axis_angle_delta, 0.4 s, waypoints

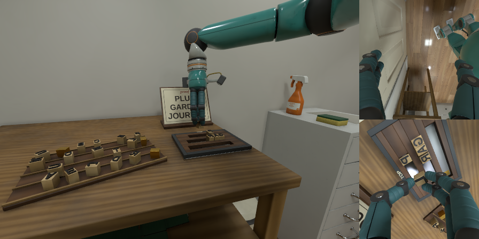R 446 -439 69, -16 10 -98, -55 82 18, 14, tips 0 -16 145, 12 18 147, -12 12 146. L 193 339 275, 1 0 -100, -50 -87 -1, 126, tips 0 75 145, 12 -74 147, -12 -74 147. Base. Head -46 16. Camera 169 -67 200, 67 -69 -27, -72 -70 0

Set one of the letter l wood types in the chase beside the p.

right position: -0.3 -1.7 -1.7; rotation: 0.17 -0.14 0.98 3.0; gripper: 0.0; thumb: 0.0 0.4 -0.1; index: 0.0 -0.6 -0.2; middle: 0.0 0.0 0.0
left position: 0.0 0.0 0.0
base: 0.0 0.0 0.0
